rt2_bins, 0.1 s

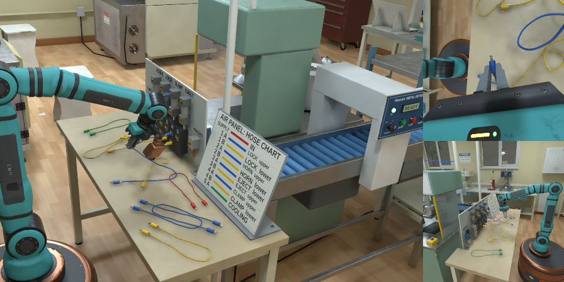R 507 -74 132, -16 48 -86, 99 2 -17, 12. Camera -533 -1411 984, 68 59 -44, 68 -73 5

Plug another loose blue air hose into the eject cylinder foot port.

0 136 126 137 129 135 94 255
